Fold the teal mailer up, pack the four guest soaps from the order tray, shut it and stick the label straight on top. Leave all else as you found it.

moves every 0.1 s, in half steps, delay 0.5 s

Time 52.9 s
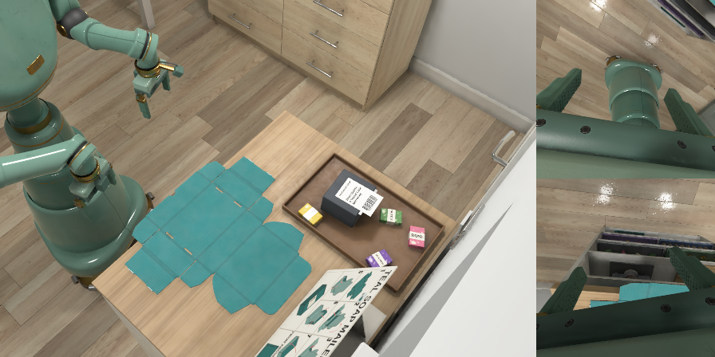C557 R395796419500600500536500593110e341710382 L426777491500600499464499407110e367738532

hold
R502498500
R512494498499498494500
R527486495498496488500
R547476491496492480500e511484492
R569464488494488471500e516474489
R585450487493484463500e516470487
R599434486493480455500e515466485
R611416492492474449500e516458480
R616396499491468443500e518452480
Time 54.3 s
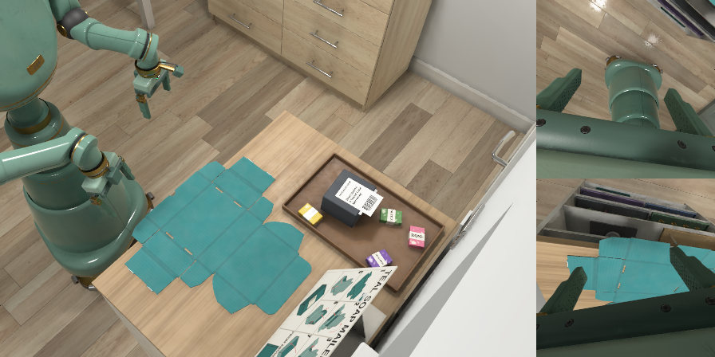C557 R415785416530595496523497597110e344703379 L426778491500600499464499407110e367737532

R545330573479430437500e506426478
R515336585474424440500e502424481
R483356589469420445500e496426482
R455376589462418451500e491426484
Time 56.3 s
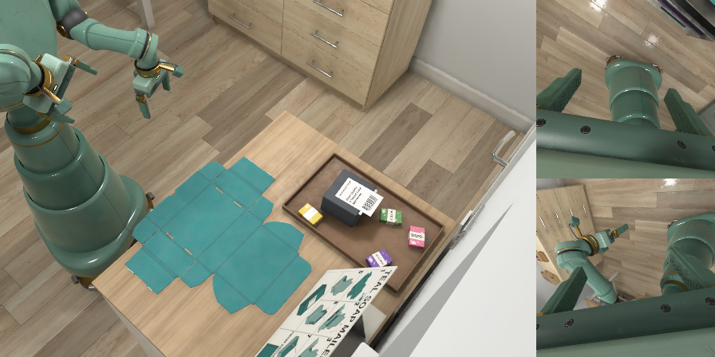C557 R403708433526585545459552425110e335637366 L426778491500600500464499407110e367738531

R497496484489500498500
hold
hold
hold
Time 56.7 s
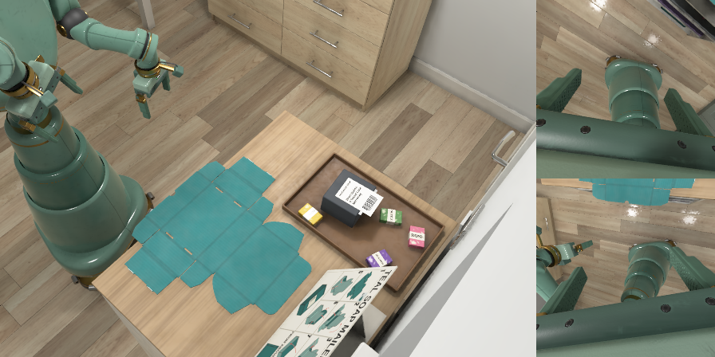C557 R399708419526595520468528409110e330632366 L426777491500600500464499407110e367738532

hold
R500502502
hold
R500502500
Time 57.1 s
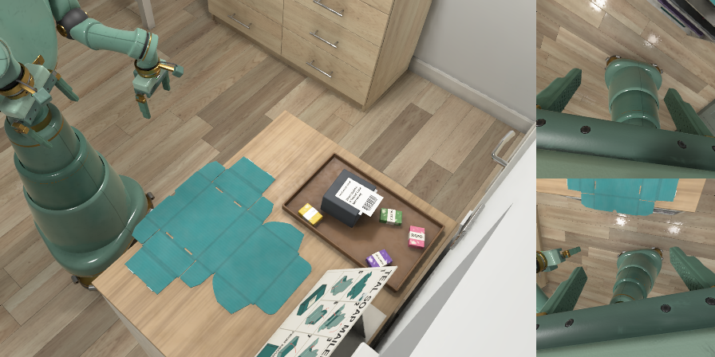C557 R398707414527596512469520407110e329631367 L426777491500600499464499407110e367738531

hold
hold
hold
hold
Le513504516
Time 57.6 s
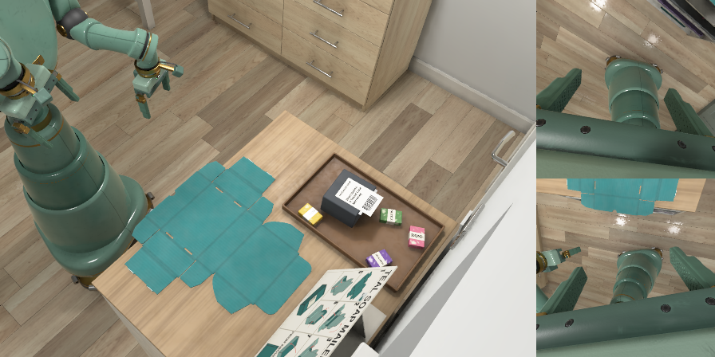C557 R398708415527596512468520407110e329631367 L426777491500600499464499407110e367738531

Le522504530
hold
L502498500
hold
hold
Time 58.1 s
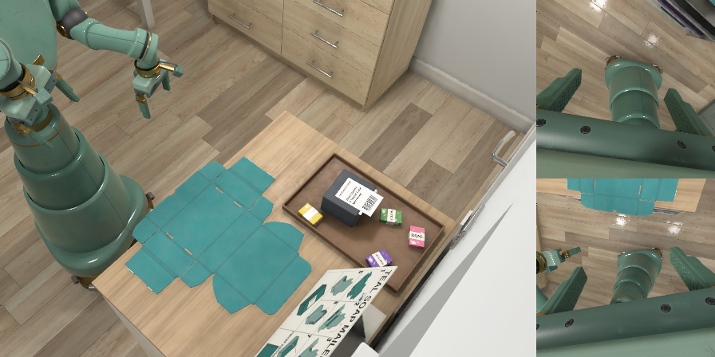C557 R398708415527596512468520407110e329631367 L426777491500600499464499407110e367738531

hold
hold
B501501499
B505506496
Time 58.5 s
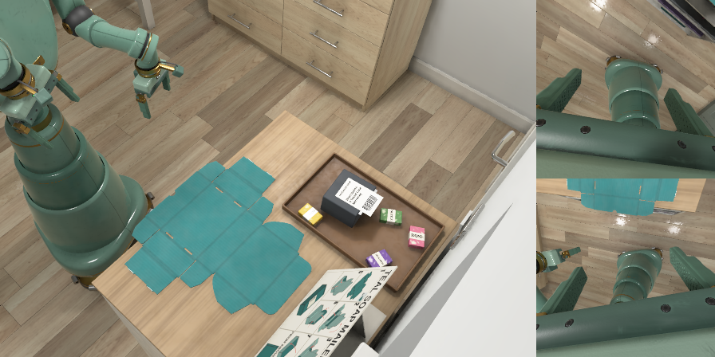C557 R398708415527596512468520407110e329631367 L426777492500600500464499407110e370738535

B510512491
B515518486
B520524482
B524529479
B527531476
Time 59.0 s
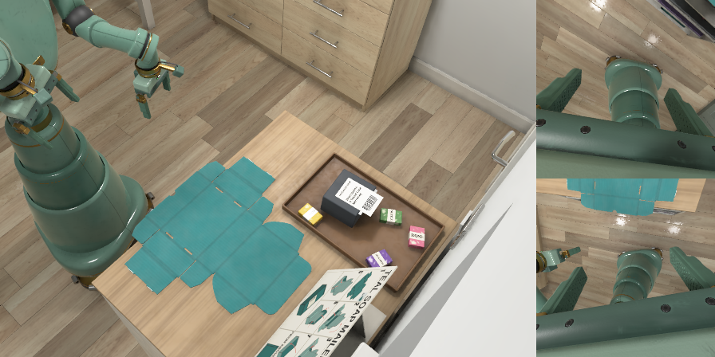C557 R398708414527596512468521407110e329631367 L426777491500600500464499407110e371738535

B529534474
L500500500 B530535473
B530535474
B529534474
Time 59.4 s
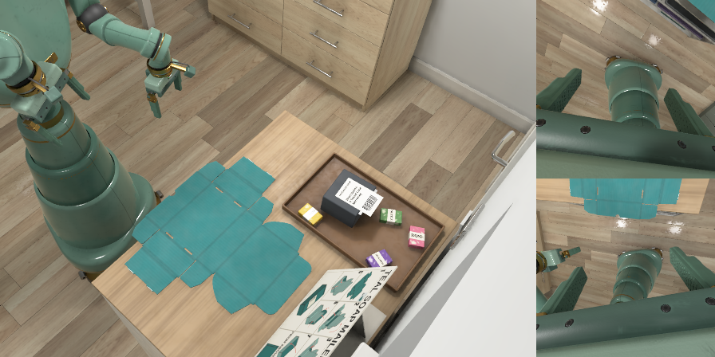C557 R404708417527596511464521409110e332631371 L436777492500600500460499409110e380738538

B527532476
B524528479
B520524483
B514517487
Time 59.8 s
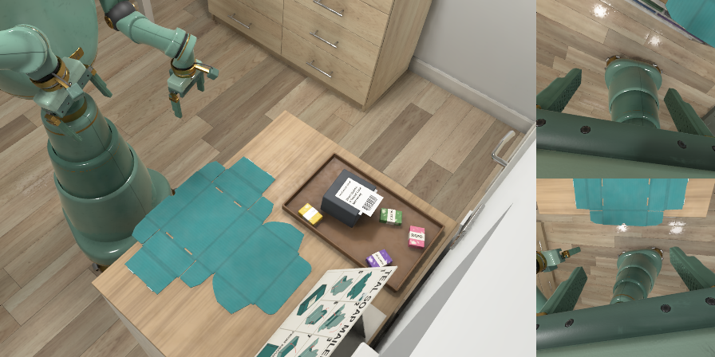C557 R415708419528596509457520412110e339631379 L452777492499600500453499412110e400738542

B509511492
hold
hold
hold
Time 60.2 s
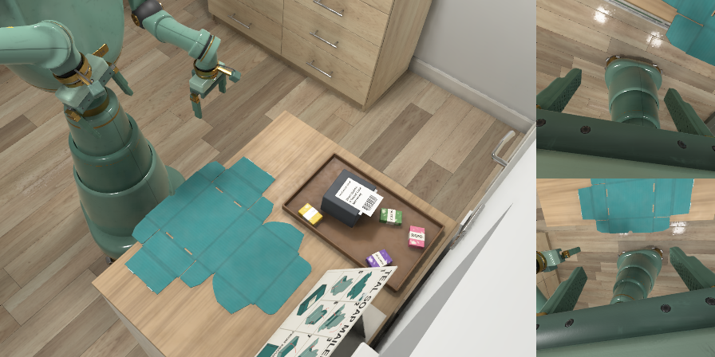C557 R425708421528596507452520415110e347631387 L467778492499600500447499415110e419738545

R498502500 L500498500
R502510502e500510500 Le496510493
R502520502e502520500 Le491520485
R500524500e500526498 Le488526482
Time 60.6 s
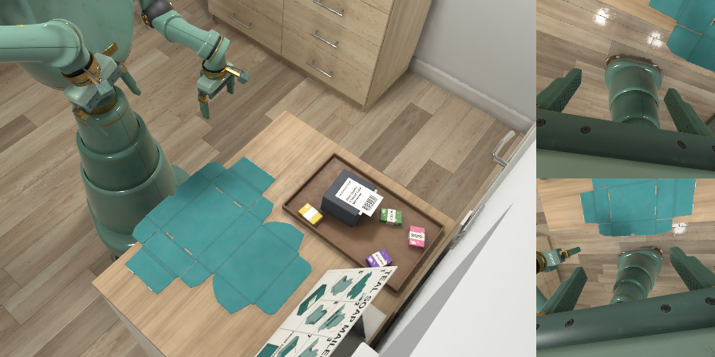C557 R428708422529596506450520416110e350631389 L471778491499600500445499416110e426738546

R498520498e500522498 L498500500e490522482
R498512500e498514498 Le494512489
hold
R500498502
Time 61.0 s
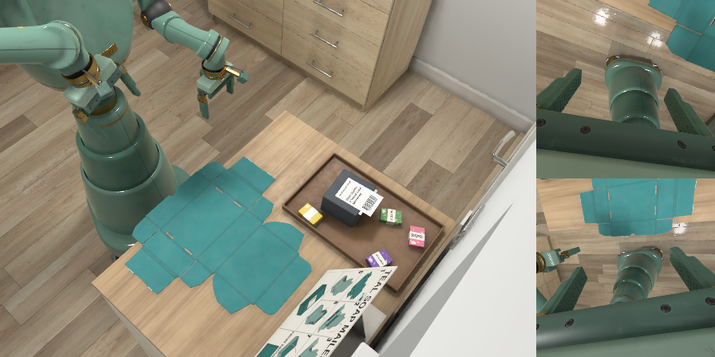C557 R428709422529596506450520416110e350632389 L471778491499600500445499416110e425739545

hold
hold
hold
R502504487504504499460e490518492 L504498497499508494500
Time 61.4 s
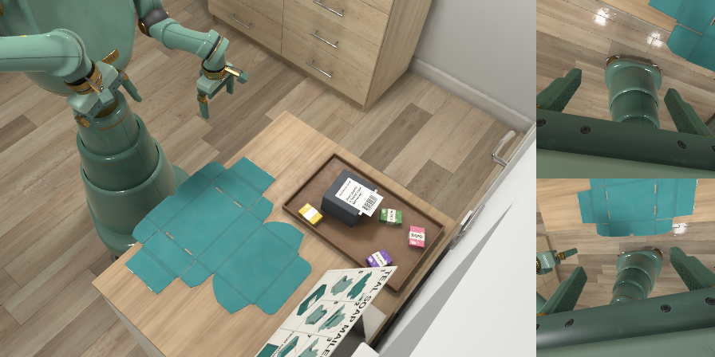C557 R427713422529596506450521416110e350636389 L471777491499600499445499416110e423743542

R504506469507508496460e476540482 L511498492497516484492
R510512437515516495460e460568473 L522498485495528473500
R515518411523522491460e454582475 L529498482493538465494
R516524395527526491460e458574482 L533498479492542461500
R517524391527528491462e469552490 L530496478490544459493
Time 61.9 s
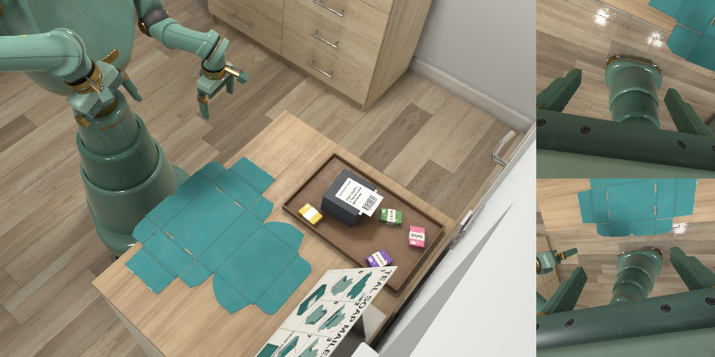C557 R428713422529596506450520416110e350636389 L471778491499600500445499416110e423743542

R517524391527530491500 L523490473489546457500
R517522393527528491500 L516482466489546457493
R519524390526528489500 L509476462489546457500
R520522394524528489500 L502472457489546457493
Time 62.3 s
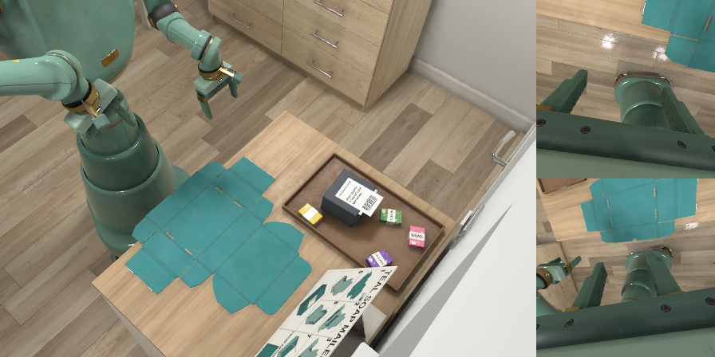C557 R430715410533593513442531424038e343649384 L475777489517598495431508428096e430743551

R516520407521526492500 L497468454491546457500
R514514428517520493500 L491466455491546457493
R508508460509512494500 L479464455489546457500
R503502485 L466462454489546457493
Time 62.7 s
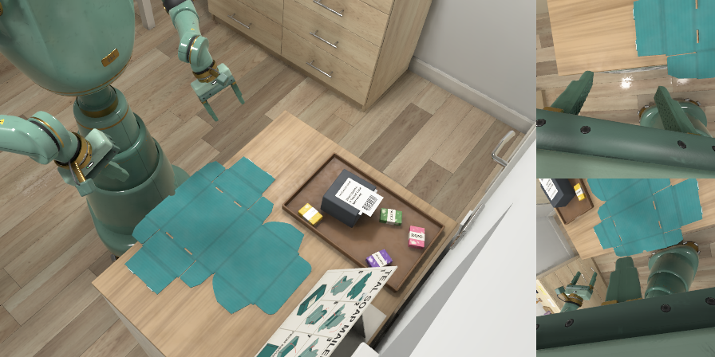C557 R433721386543587524432549446000e339658383 L480776483542588479417528452082e440741564

R502498500500500500500 L458458453489546457500
L452458455492546459493
L444460456491546457500
L437462460489546457493e525484503
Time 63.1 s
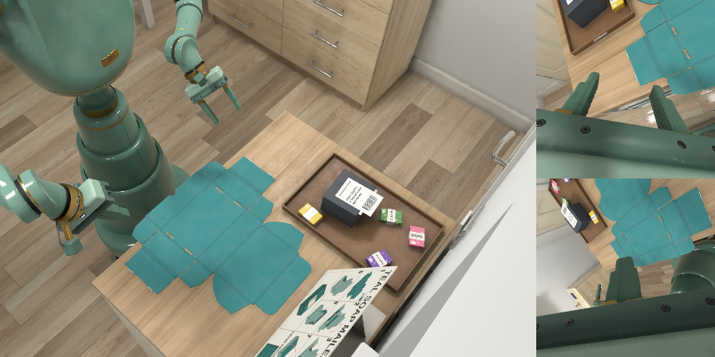C557 R437725367553580530427560467000e344665382 L479770474556571458417552477068e447737569

L425462464490546459500e524486499
L416464470491546457493e518490496
L411468473492544459500e515490493
L413470475490542461496
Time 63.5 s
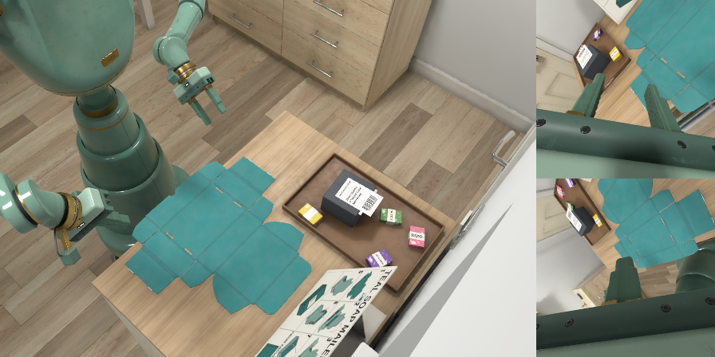C557 R437725365554579530427561470000e345665382 L471762464557550434433574499054e451734572

L433476479492534469500
L456484486496522480500
L478490492498512490500
hold
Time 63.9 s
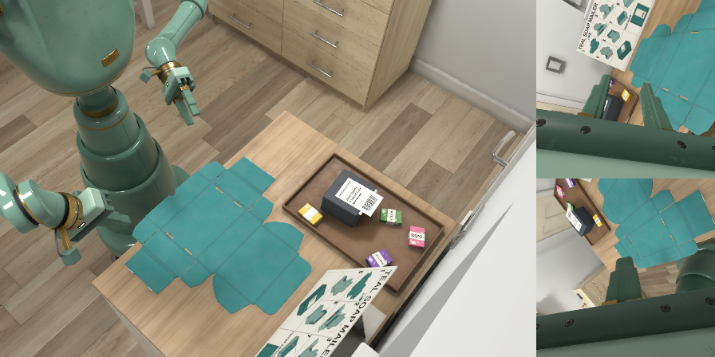C557 R437725365554579530427561469000e345666382 L456754456543529415461592511040e455732572

hold
hold
hold
hold
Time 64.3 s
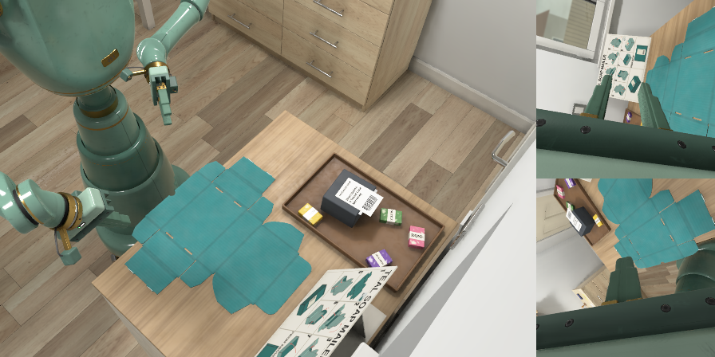C557 R437725365554579530427561470000e345665382 L442749452527516405486598513036e458730569

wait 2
R500502500 L500502500
R500508500e498512498 L500508500e487518507
R500520500e496528499 L500520502e478538513
R498532500e495542497 L498532502e475550515
R500538500e495550497 L500538500e474556513
R500546500e495556497 L500546500e474558511
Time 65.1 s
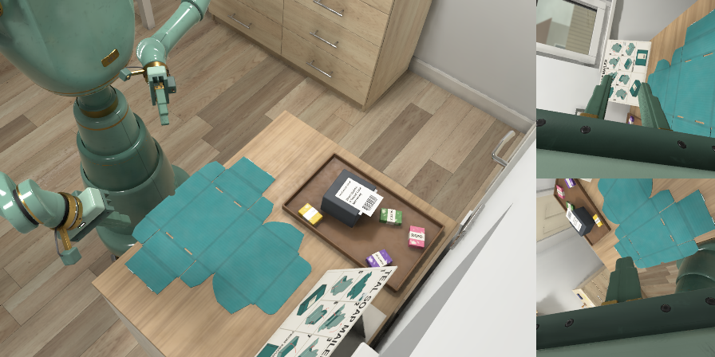C557 R437725365554579530427561469000e345665382 L441749452525516404487598513036e458730569

R500550502e497556496 L500552502e475558509
R500548502e497552496 L500548502e479554508
R498544500e497550496 L500544500e485552505
R500540500e497548496 L500540500e487550505
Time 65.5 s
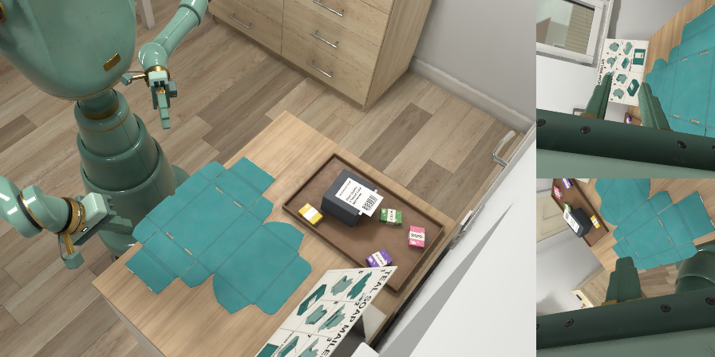C557 R437731365554579530427561469000e345671382 L441754452525516404487598513036e455736571

R500538500e497548496 L498538500e489548504
R500538500e497546496 L498538502e491548504
R500540500e497546496 L500540502e491548504
R500542500e497548496 L500544500e488550502
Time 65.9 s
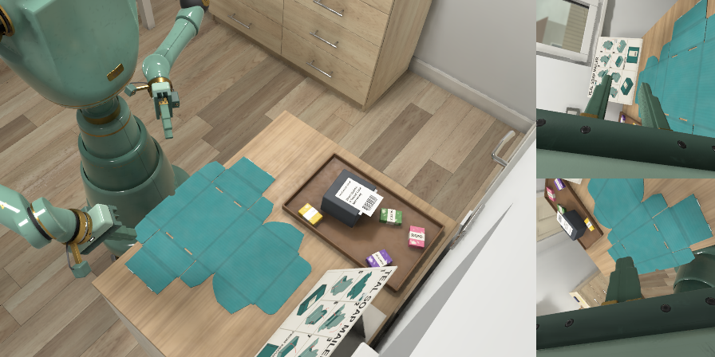C557 R437741365554579530427561469000e345682381 L441765452525516404487598513036e450748573

R498542502e497548496 L500542500e490550502
R498542502e497550496 L500542500e490550502
R500542500e497550496 L500542502e490550502
R500544500e499550496 L498542502e488550502
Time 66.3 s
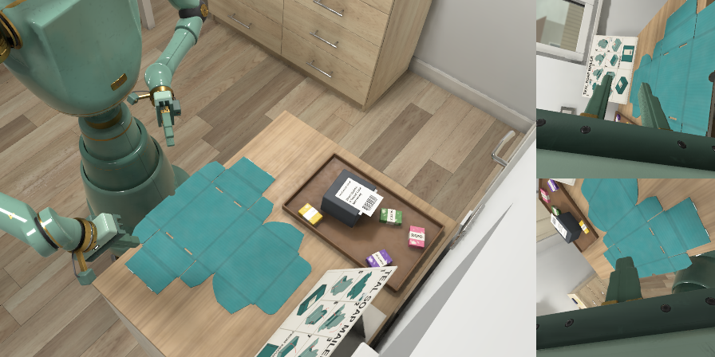C557 R437750365554579530427561469000e344693380 L441773452525516404487598513036e447759574

R500544502e499550496 L498542500e490550502
R500540500e497548496 L500540500e490548502
R498542500e497550496 L500544500e488548502
R498538500e497548496 L500540500e490548502
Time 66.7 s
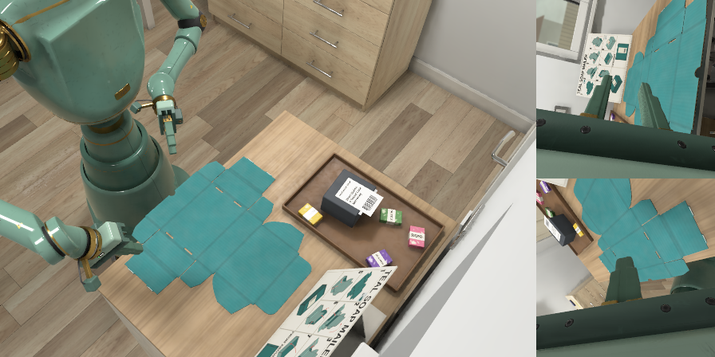C557 R437759365554579530427561469000e343703379 L441783452525516404487598513036e445769575

R500538502e497548495 L500540500e490548502
R500540502e497550495 L498542502e486550503
R500540500e497552495 L500540502e486550503
R498532500e495550495 L500532500e490548502
